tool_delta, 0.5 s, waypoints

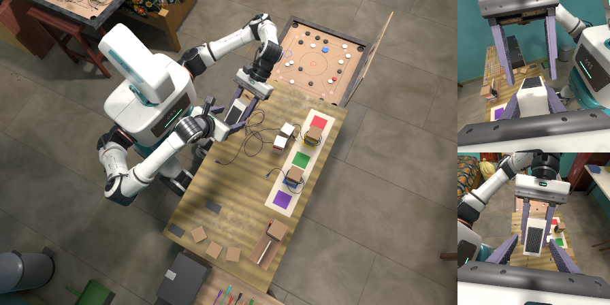R -57 975 460, 41 76 50, 77 0 -64, 84. L -47 1012 471, -48 66 -58, -77 0 64, 49. Base. Camera 1416, -7 95 32, 100 7 0

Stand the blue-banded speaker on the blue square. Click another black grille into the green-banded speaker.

R457490371491532481500 L509502484497516493490 B500500500
